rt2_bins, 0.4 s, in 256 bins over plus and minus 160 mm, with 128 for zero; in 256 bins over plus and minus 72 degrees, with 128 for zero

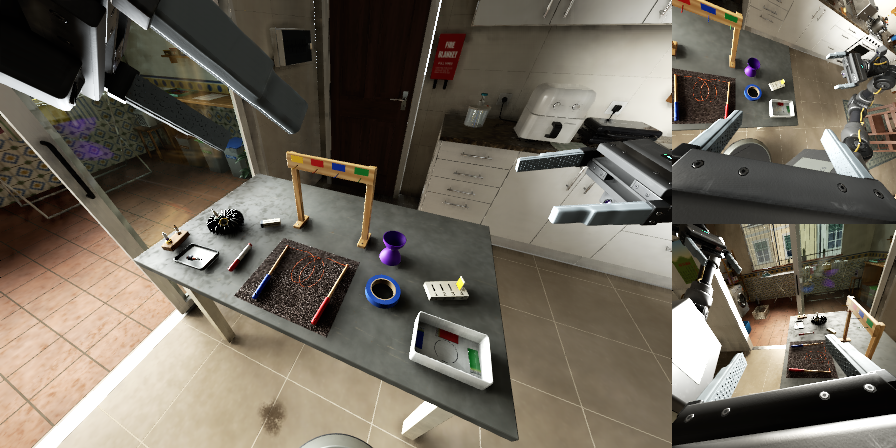R 398 -283 505, 24 94 -25, 97 -24 5, 110. L 320 71 608, 34 -63 -70, -61 -71 34, 110. Base. Camera 137 -1 662, 76 -1 -65, -1 -100 0

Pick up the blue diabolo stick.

0 129 128 128 128 128 128 0 128 128 128 128 128 128 0 158 127 124
